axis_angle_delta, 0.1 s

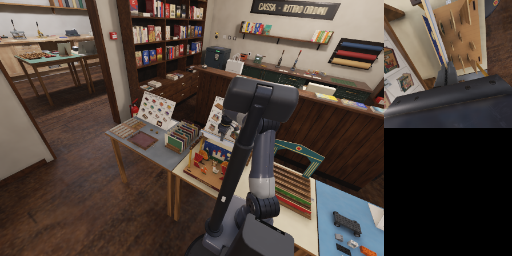R 434 325 277, 0 0 -100, -100 3 0, 3. Base. Camera -453 137 972, 73 36 -58, 49 -87 9

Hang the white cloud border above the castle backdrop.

position: -0.3 0.4 -2.1; rotation: 1.00 0.04 -0.08 0.3; gripper: 0.0
base: 0.0 0.0 0.0
